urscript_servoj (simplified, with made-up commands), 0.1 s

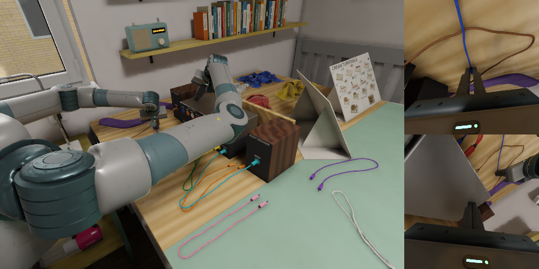R joints 77 23 -56 59 84 -71 17, 862 -105 178, 35 56 -75, -29 82 49, 1. L joints 81 14 -95 77 49 -89 105, 784 121 19, 45 36 -82, -62 79 0, 10. Torso joints 670. Base. Camera -64 -543 595, 77 35 -53, 38 -92 -7
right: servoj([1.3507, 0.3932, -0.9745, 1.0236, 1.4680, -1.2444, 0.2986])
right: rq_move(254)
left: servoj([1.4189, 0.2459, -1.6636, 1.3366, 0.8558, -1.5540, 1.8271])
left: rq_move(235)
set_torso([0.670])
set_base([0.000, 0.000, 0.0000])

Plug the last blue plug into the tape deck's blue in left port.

right: servoj([1.3380, 0.3776, -0.9863, 0.9929, 1.4649, -1.2466, 0.2860])
right: rq_move(242)
left: servoj([1.4367, 0.2285, -1.6700, 1.4136, 0.8795, -1.6168, 1.8964])
left: rq_move(255)
set_base([0.000, 0.000, 0.0001])
